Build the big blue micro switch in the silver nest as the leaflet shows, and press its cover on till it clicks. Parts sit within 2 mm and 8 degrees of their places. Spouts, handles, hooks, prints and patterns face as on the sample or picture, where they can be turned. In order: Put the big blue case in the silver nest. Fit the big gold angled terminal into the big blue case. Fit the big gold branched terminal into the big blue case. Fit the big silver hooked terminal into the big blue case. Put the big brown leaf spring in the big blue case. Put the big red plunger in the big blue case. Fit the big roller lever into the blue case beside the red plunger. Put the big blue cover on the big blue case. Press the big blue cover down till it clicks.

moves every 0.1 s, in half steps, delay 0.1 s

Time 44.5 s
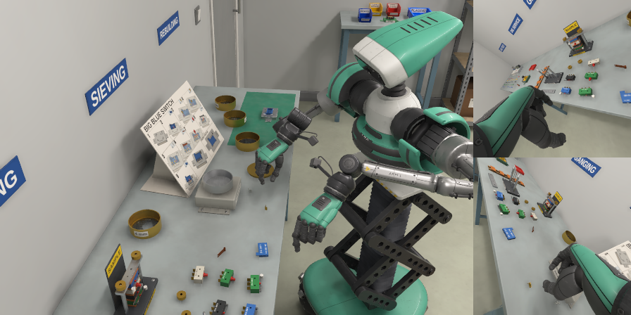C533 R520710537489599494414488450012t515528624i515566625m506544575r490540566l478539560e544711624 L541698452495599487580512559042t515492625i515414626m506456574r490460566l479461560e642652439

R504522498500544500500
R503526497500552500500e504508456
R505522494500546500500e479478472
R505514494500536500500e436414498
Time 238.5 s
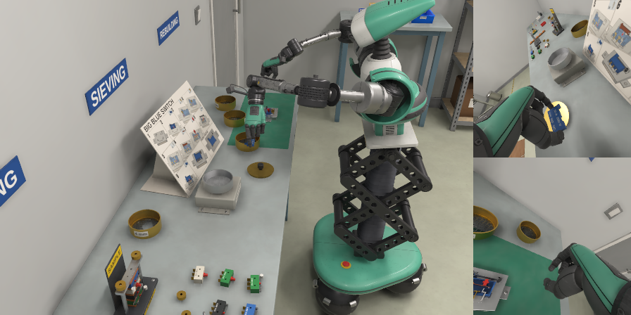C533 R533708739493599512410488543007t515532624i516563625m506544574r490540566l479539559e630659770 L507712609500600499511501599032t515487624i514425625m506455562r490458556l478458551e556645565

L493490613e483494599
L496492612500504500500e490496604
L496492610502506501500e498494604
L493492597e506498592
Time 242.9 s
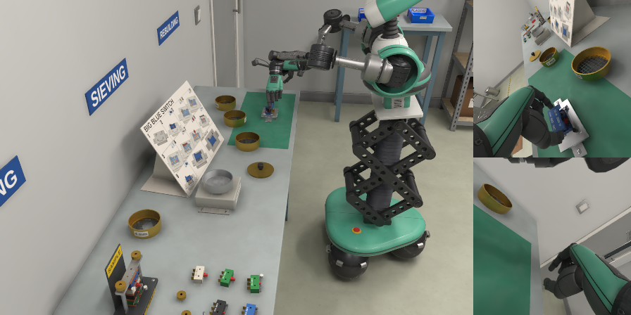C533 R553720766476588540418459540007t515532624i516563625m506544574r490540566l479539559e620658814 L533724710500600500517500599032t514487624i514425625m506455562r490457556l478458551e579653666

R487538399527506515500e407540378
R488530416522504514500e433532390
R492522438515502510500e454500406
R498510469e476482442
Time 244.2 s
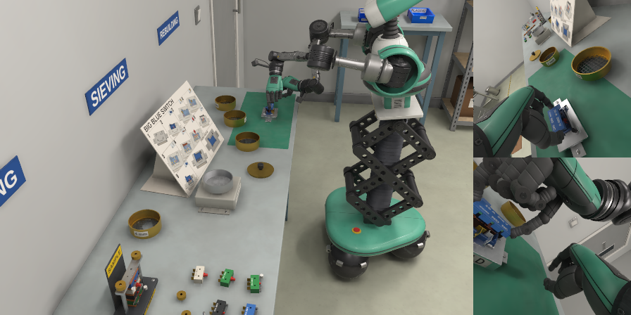C533 R549727746468575557426442534007t515532624i516563625m506544574r490540566l479539559e597663782 L532725711499600499516501599032t514487624i514425625m506455562r490457556l478458551e579654667

L500506500
hold
hold
hold
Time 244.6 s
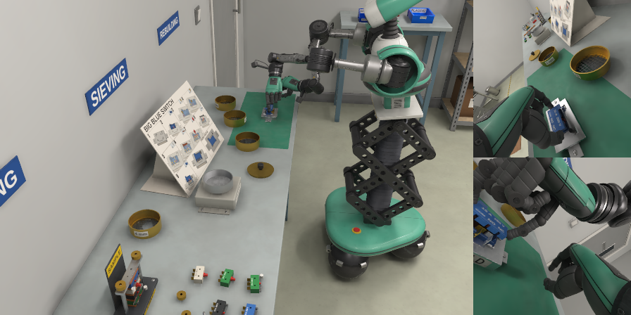C533 R549727746468575557426442534007t515532624i516563625m506544574r490540566l479539559e597663782 L532726711499600499516502599032t514487624i514425625m506455562r490457556l478458551e579657667

L506500500502498507500
L507502498502496513500
L507504498501498511500
hold
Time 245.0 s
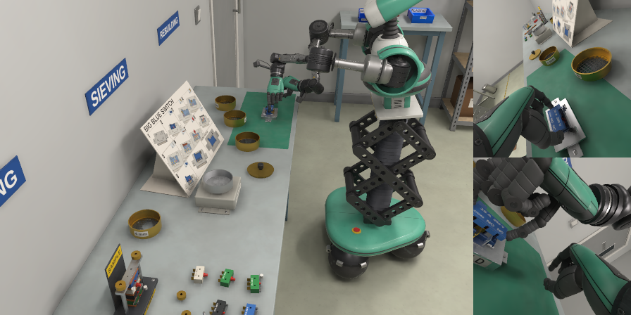C533 R549727746468575557426442534007t515532624i516563625m506544574r490540566l479539559e597663782 L533726711493600499515502599032t514487624i514425625m506455562r490457556l478458551e579656666

L500502500500500500500
L498502499
L500502500
L500502500
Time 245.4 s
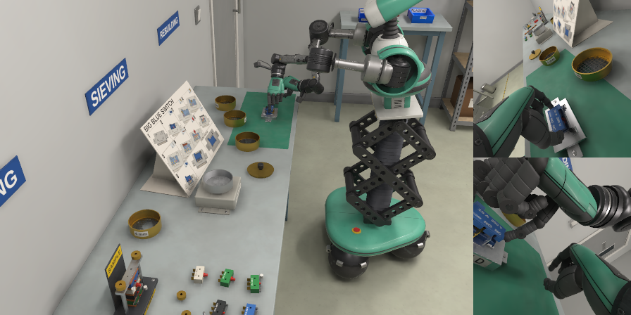C533 R549727746468575557426442534007t515532624i516563625m506544574r490540566l479539559e597663782 L533727710492600499515502599032t514487624i514425625m506455562r490457556l478458551e579656665

hold
hold
L497502500500500497500
L497504500498500493500
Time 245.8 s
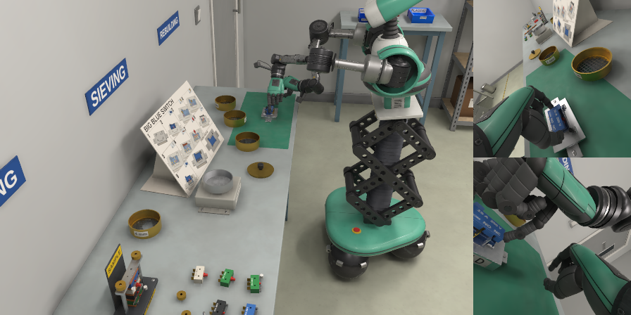C533 R549727746468575557426442534007t515532624i516563625m506544574r490540566l479539559e597663782 L532727711493600499515502599032t514487624i514425625m506455562r490457556l478458551e578656666

L497504500498500490500
L500502500499500492500
L500502500500500494500e499516502
L500502500e498518499
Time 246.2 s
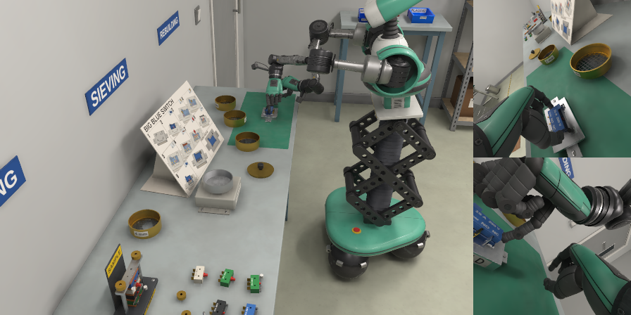C533 R549727746468575557426442534007t515532624i516563625m506544574r490540566l479539559e597663782 L532728711498600499515502599032t514487624i514425625m506455562r490457556l478458551e579658667

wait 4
Lt500494500i501505500
Lt500501500i500501500
Li500499500
Lt500502500i500499500
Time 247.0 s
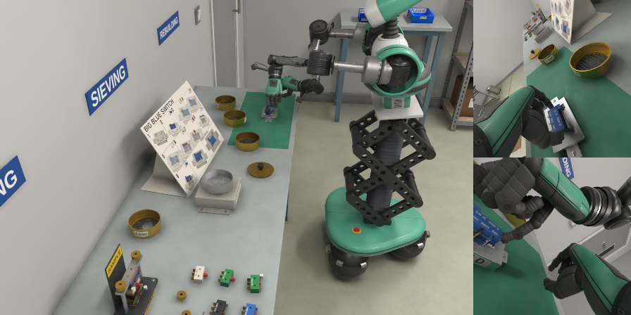C533 R549727746468575557426442534007t515532624i516563625m506544574r490540566l479539559e597663782 L532728711499600498515502599034t514489624i515424626m506455562r490457556l478458551e579660667

Lt500502500i500498500
Lt500503500i500497500
Lt500503500i500496500
Lt501500500i500495500m500501505r500500503l500501501
Lt501498500m500501506r500501504l501502505
Lm500500506r500502507l500502504
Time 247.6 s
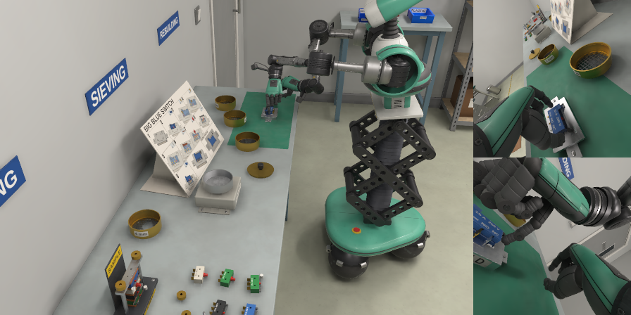C533 R549727746468575557426442534007t515532624i516563625m506544574r490540566l479539559e597663782 L532729711499600498515502599040t514492624i515419626m506455563r490457557l478458551e579660667

Lm500500506l501502504
Lt500499500m500500505r500500503l501501504
Lm500501504r500500502l501500504
Lr500500502
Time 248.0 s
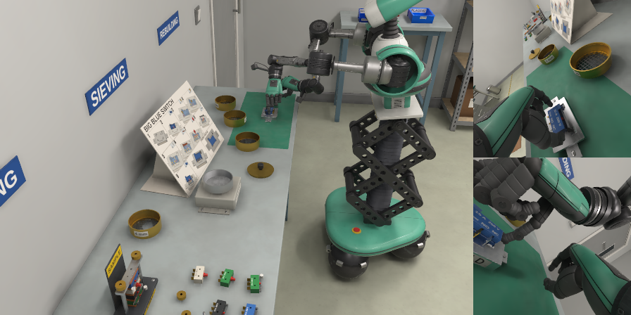C533 R549727746468575557426442534007t515532624i516563625m506544574r490540566l479539559e597663782 L532729711499600498515502599038t515490624i515418626m506456572r490459563l479461557e579660667

Lm500500501
L500496500m500500501r500501501l500500501
L500488500r500501501
L502482501
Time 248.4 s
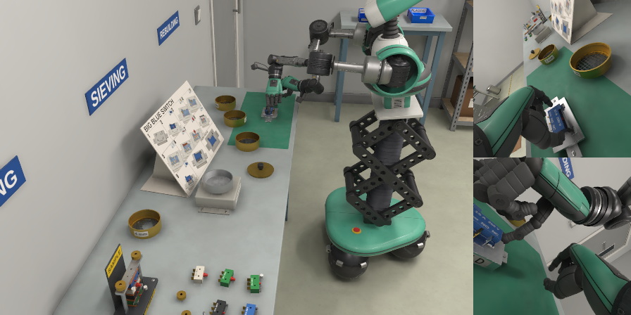C533 R549727746468575557426442534007t515532624i516563625m506544574r490540566l479539559e597663782 L532728711499600498515502599038t515490624i515418626m506456574r490459565l479461559e579660667

L503482503
L502488504
hold
L502498501
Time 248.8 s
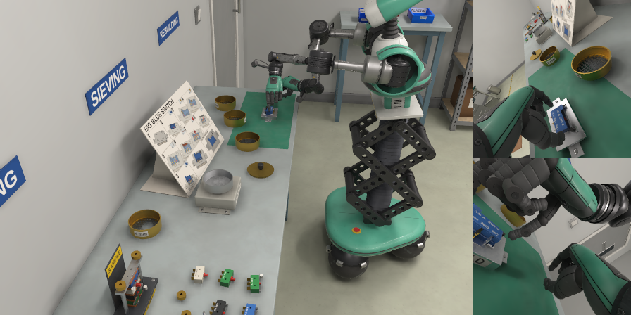C533 R549727746468575557426442534007t515532624i516563625m506544574r490540566l479539559e597663782 L532725711499600498515502599038t515490624i515418626m506457574r490460566l479461560e579659667

hold
hold
Lt500494500i500505500
Lt500489500i500511500
Lt500488500i500512500
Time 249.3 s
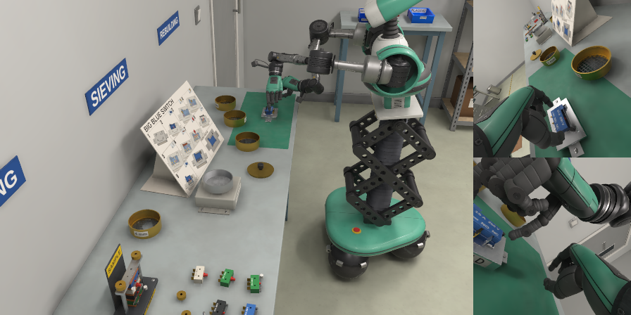C533 R549727746468575557426442534007t515532624i516563625m506544574r490540566l479539559e597663782 L533725711499600498515502599034t515487624i515420626m506457574r490460566l479461560e579659667

Lt500490500i500512500
Lt500491500i500506500
Lt500498500i501506499
Lt501482495i503521493m500500498r500500498l500500498
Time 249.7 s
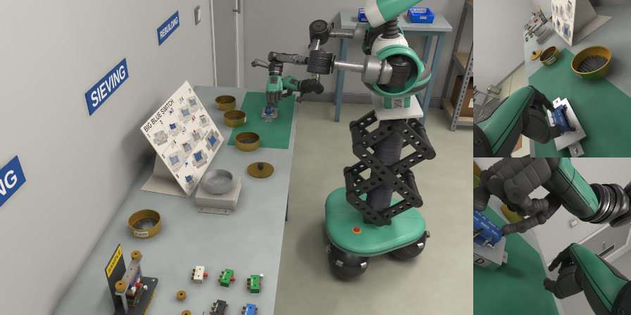C533 R549727746468575557426442534007t515532624i516563625m506544574r490540566l479539559e597663782 L532725711499600498515502599015t515474624i515433626m506457574r490460566l479461560e579659667

Lt500498500i500501500m499500500r499500500l501500500
Lt501491498i501507498m500500499r500500499l500500499
Lt499507502i498490503m500500501r500500501l500500501
hold
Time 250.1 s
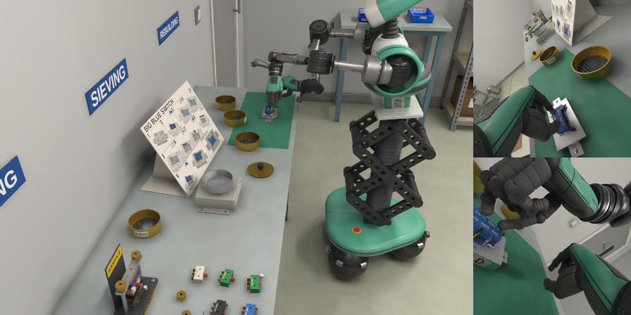C533 R549727746468575557426442534007t515532624i516563625m506544574r490540566l479539559e597663782 L532725711499600498515502599002t516466623i516442623m506456574r490460565l479461559e579659667

Li499493502
hold
hold
L500502500
L500506500
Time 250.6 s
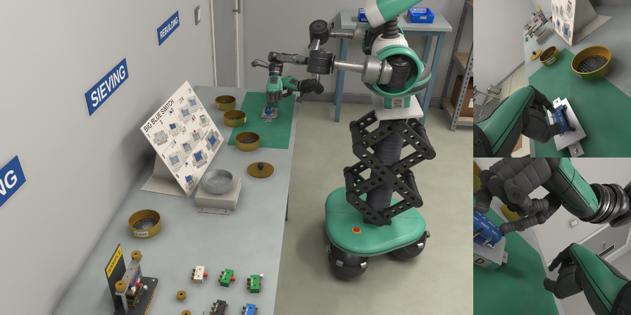C533 R549727746468575557426442534007t515532624i516563625m506544574r490540566l479539559e597663782 L532725711499600498515502599011t515472624i515436625m506456574r490460566l479461560e579659667

L500510500
L500510500
L500510500
L500514500i500499500
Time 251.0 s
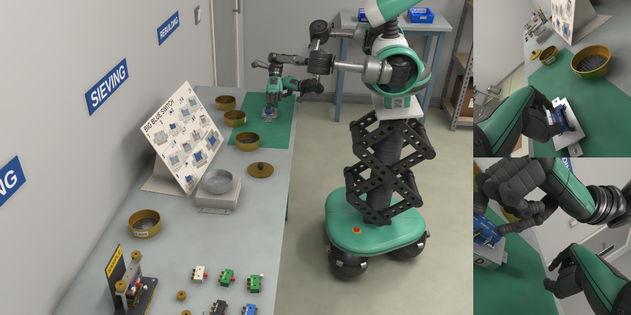C533 R549727746468575557426442534007t515532624i516563625m506544574r490540566l479539559e597663782 L532726711499600498515502599011t514472624i515436625m506456574r490460566l479461560e579659667

L500518500t501499500
L500522500
Li499498500
L500520500
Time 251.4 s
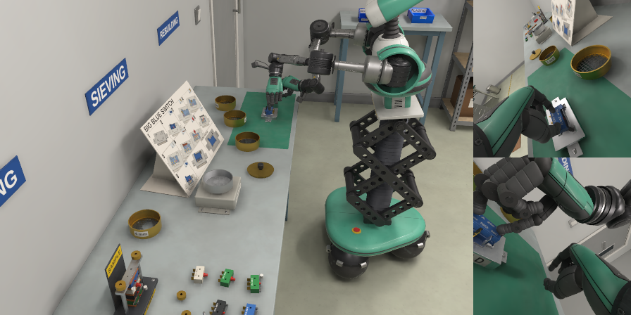C533 R549727746468575557426442534007t515532624i516563625m506544574r490540566l479539559e597663782 L532727711498600498515502599011t515472624i515435625m506456574r490460566l479461560e579660667

L500510500i500499500
L501500498t501495499i501504499m500500499r500500499l500500499
L501490498t501492498i501508498m500500497r500500497l501500497
L500482500
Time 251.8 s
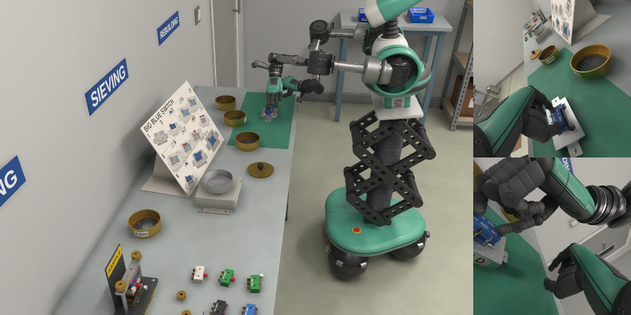C533 R549728746468575557426442534007t515532624i516563625m506544574r490540566l479539559e597663782 L532726711499600499515502599008t515470624i516437624m506456574r490460565l478461559e579660667

L500484500m500500497r500500497l501499497
Lt500507502i499494502m500500502r500500502l500500502
Lr500500502l500500502
R500500500 Li499494502
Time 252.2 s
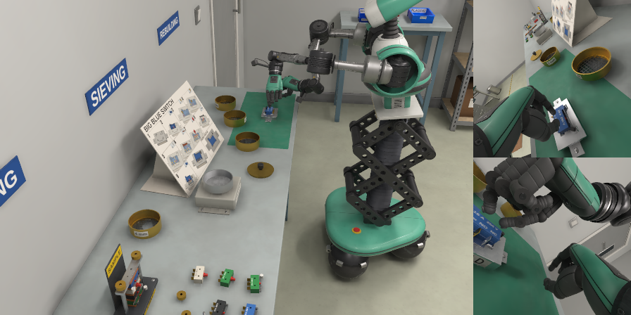C533 R549727746468575557426442534007t515532624i516563625m506544574r490540566l479539559e597663782 L532724711499600498515502599005t515468623i516439624m506457572r490460564l479461558e579659667

Lm500500501r500500502l500500501
Ll500500501
R507496504t499493500i499507500
R516490509t499487500i499512500e502478504
R525486514t500483500i500517500e502464501 L500494500
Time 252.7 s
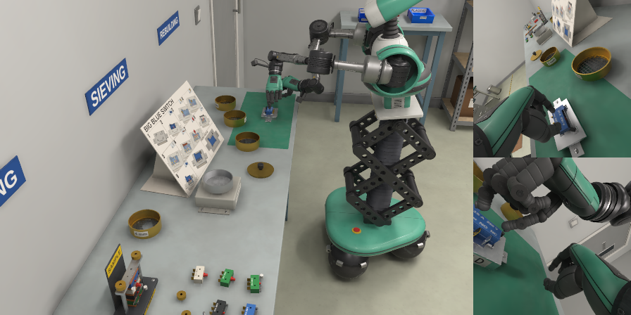C533 R550727746468575557426442534009t515530624i516564625m506544574r490540566l479539559e597663783 L532724711499600498515502599011t515472624i515435626m507457574r490460566l479461559e579659667

R527484515t500484500i500516500e503460500 L500484500
R527486515e505464504 L501474498t500505500i500495500
R527484515i500504500e506464505 L503468500t500511500i500489500
R528486513e506466505 L507462498t500515500i500484500
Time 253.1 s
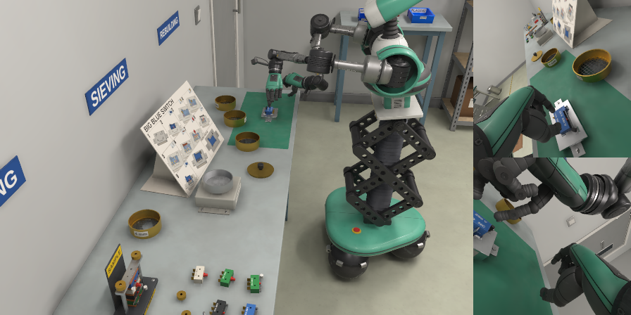C533 R555724749467575557426442534037t515512624i515584626m506544574r490540566l479539559e598655783 L532721711499600498515502599013t515473624i515434626m507457574r490460566l479461559e579657666

R527486515e506468500 L513450498t500517500i500483500
R525486514e507468501 L518440497t500514500i500486500e503454490
R527486515e507472504 L524440497e509442492
R522486511e507476504 L525438495e511438493
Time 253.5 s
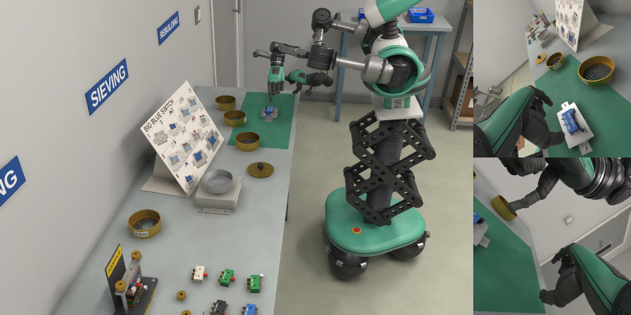C533 R560722752468575557426442534039t515510624i515584626m506544574r490540566l479539559e599649784 L535712711499600498515502599041t515492625i515414626m507457574r490460566l479461559e579651664

L528444495e515444492
L525448495e516446493
L522462495e514460493
L515474497e510474495
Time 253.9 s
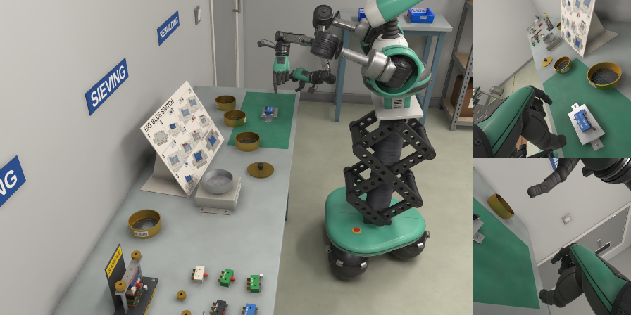C533 R563720754468575557426442534039t515510624i515584626m506544574r490540566l479539559e600646784 L540700710499600499515502599047t515496624i515411626m507457574r490460566l479461559e582639662

R500498500
hold
hold
R500500500
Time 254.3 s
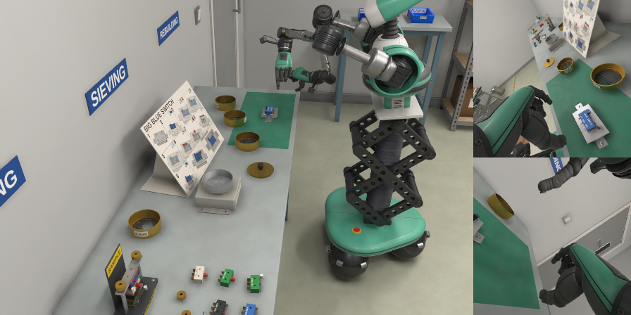C533 R563720754468575557426442534039t515510624i515584626m506544574r490540566l479539559e600646784 L542697710499600499515502599047t515496624i515411626m507457574r490460566l479461559e583635662

hold
hold
hold
hold
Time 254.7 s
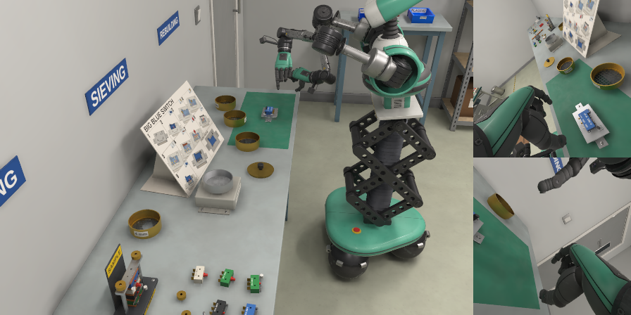C533 R563720754468575557426442534039t515510624i515584626m506544574r490540566l479539559e600646784 L542697710499600499515502599047t515496624i515411626m507457574r490460566l479461559e583635662

hold
hold
hold
hold
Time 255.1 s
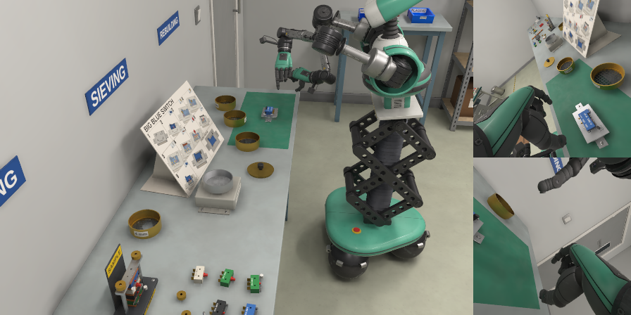C533 R563720754468575557426442534039t515510624i515584626m506544574r490540566l479539559e600646784 L542697710499600499515502599047t515496624i515411626m507457574r490460566l479461559e583635662

done
